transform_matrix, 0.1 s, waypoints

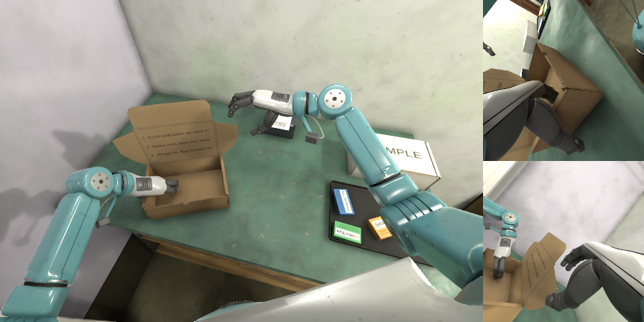R 530 -137 224, 27 55 -79, 46 65 61, 63, tips 15 8 124, 21 85 125, 4 86 125. L 511 144 24, 44 10 -89, 0 99 11, 81, tips 15 1 124, 20 -97 125, 4 -94 126. Base. Head -15 52. Camera 110 -20 615, 60 -16 -79, -26 -97 0
right matrix: -0.845 0.462 0.268 0.530 0.528 0.647 0.550 -0.137 0.081 0.606 -0.791 0.224; gripper: 0.063; thumb: 0.015 0.008 0.124; index: 0.021 0.085 0.125; middle: 0.004 0.086 0.125
left matrix: -0.896 -0.003 0.444 0.511 0.044 0.994 0.097 0.144 -0.442 0.106 -0.891 0.024; gripper: 0.081; thumb: 0.015 0.001 0.124; index: 0.020 -0.097 0.125; middle: 0.004 -0.094 0.126
base: 0.000 0.000 0.000
head: -0.260 0.907

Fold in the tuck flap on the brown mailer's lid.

right matrix: -0.828 0.487 0.277 0.541 0.544 0.579 0.608 -0.132 0.136 0.654 -0.744 0.233; gripper: 0.062; thumb: 0.014 0.008 0.124; index: 0.021 0.086 0.125; middle: 0.004 0.085 0.125
left matrix: -0.897 -0.005 0.442 0.510 0.050 0.992 0.113 0.146 -0.439 0.124 -0.890 0.017; gripper: 0.079; thumb: 0.015 0.000 0.125; index: 0.021 -0.094 0.125
base: 0.000 0.000 0.001
